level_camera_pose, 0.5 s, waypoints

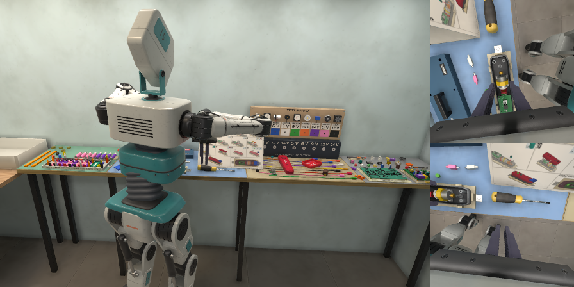R -45 613 1334, 0 100 0, 99 0 -10, 12. L -246 632 1426, 0 100 0, -3 0 -100, 42. Base. Camera 712, 1 35 94, 100 -2 0
R489653584500600500599500490012 L439658606500600500497500400042 B500500500

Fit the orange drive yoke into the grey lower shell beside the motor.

L439656606500600500497500400042 B500500499
